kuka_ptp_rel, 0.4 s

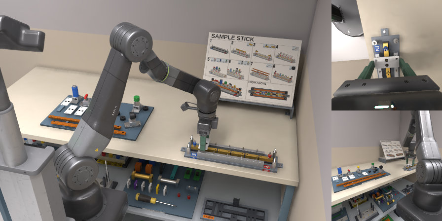R joints 37 40 84 0 56 -127, 427 -362 61, 0 0 -100, 100 -1 0, 71. Torso joints 466. Base. Camera -699 -518 933, 81 23 -54, 26 -96 -1

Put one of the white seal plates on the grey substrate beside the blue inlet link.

PTP_REL {A1 -0.11, A2 0.57, A3 0.25, A4 0.01, A5 -0.81, A6 0.11}
GRIP(60.1)
